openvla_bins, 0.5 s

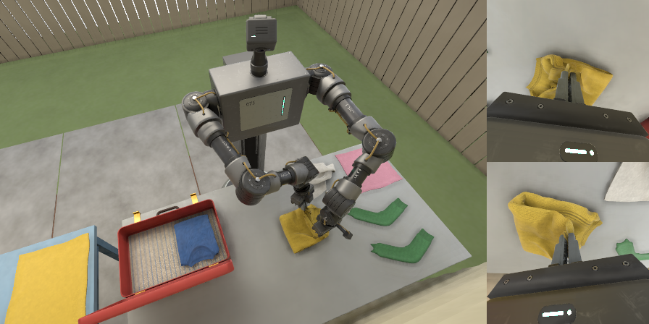R 283 210 1121, 24 71 66, 69 -60 40, 4. L 344 308 1050, 6 60 80, -86 44 -26, 3. Base. Camera 1146, -3 -57 -82

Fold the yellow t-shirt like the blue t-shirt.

149 124 138 132 133 142 5 141 127 138 132 135 145 3 128 128 128
